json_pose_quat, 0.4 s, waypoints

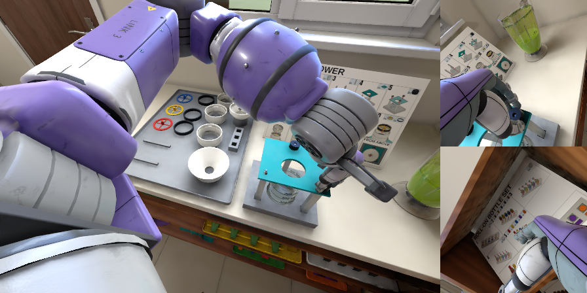R 264 -314 94, 98 21 0, 21 -98 0, 96, tips 15 -12 123, 21 106 124, 4 106 125, -13 107 122. L 459 69 166, 0 0 -100, -99 17 0, 20, tips 16 -29 125, 24 -64 125, 6 -64 126, -10 -41 63. Base. Head 50 46. Camera 148 62 499, 45 53 -72, 76 -65 0
{"right": {"position": [0.264, -0.314, 0.094], "rotation": [0.074, -0.703, -0.075, -0.703], "gripper": 0.096, "thumb": [0.015, -0.012, 0.123], "index": [0.021, 0.106, 0.124], "middle": [0.004, 0.106, 0.125], "ring": [-0.013, 0.107, 0.122]}, "left": {"position": [0.459, 0.069, 0.166], "rotation": [0.002, 0.646, -0.763, 0.000], "gripper": 0.020, "thumb": [0.016, -0.029, 0.125], "index": [0.024, -0.064, 0.125], "middle": [0.006, -0.064, 0.126], "ring": [-0.010, -0.041, 0.063]}, "base": [0.000, 0.000, 0.000], "head": [0.869, 0.809]}

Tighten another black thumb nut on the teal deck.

{"right": {"position": [0.264, -0.315, 0.094], "rotation": [0.074, -0.704, -0.074, -0.703]}, "left": {"position": [0.458, 0.069, 0.165], "rotation": [0.004, 0.338, -0.941, 0.001], "gripper": 0.005, "thumb": [0.016, -0.041, 0.122], "index": [0.023, -0.057, 0.124], "middle": [0.006, -0.058, 0.123], "ring": [-0.010, -0.041, 0.058]}}
